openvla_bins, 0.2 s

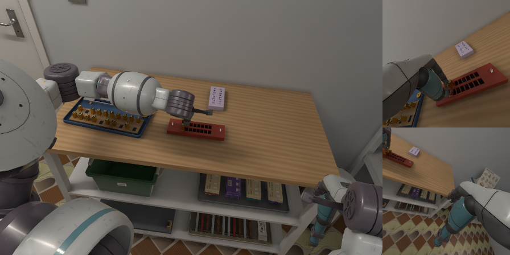R 318 216 662, -6 72 69, 43 -60 67, 119, tips 21 -13 152, 30 130 154, 6 130 155. L -20 -33 1116, -4 61 79, -2 79 -61, 1, tips 22 -44 152, 24 -74 154, 9 -56 78. Base. Camera 831, 6 -72 -69

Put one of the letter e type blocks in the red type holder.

128 128 128 128 128 128 255 128 128 128 128 128 128 128 128 128 128 131 130 128 128 128 1 128 128 128 128 128 128 128 128 128 128 128 128
